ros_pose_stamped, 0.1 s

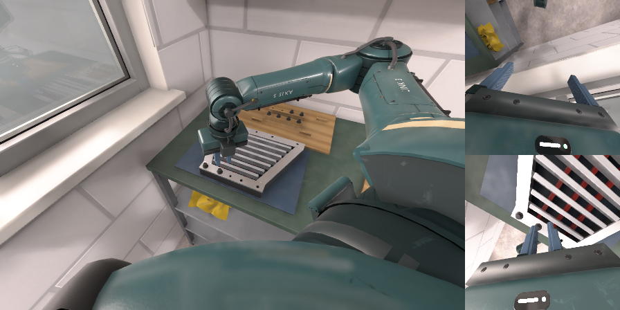R 388 -218 87, 14 -4 -99, -26 -96 0, 20. L 398 214 311, 0 0 -100, 0 100 0, 110. Base. Head -35 47. Camera 94 -45 471, 56 -39 -73, -57 -82 0
right_pose: {position: {x: 0.3879, y: -0.2184, z: 0.0875}, orientation: {x: 0.988, y: -0.132, z: 0.073, w: 0.010}}
right_gripper: {position: 0.0204}
left_pose: {position: {x: 0.3982, y: 0.2136, z: 0.3115}, orientation: {x: 0.000, y: -1.000, z: 0.001, w: 0.000}}
left_gripper: {position: 0.1100}
base: {forward: 0.0000, left: 0.0000, turn_left: 0.000}
head: {pan: -0.612, tilt: 0.820}

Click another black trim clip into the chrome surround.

right_pose: {position: {x: 0.3986, y: -0.2686, z: 0.0882}, orientation: {x: 0.989, y: -0.133, z: 0.060, w: 0.010}}
left_pose: {position: {x: 0.3982, y: 0.2133, z: 0.3115}, orientation: {x: 0.000, y: -1.000, z: 0.001, w: 0.000}}
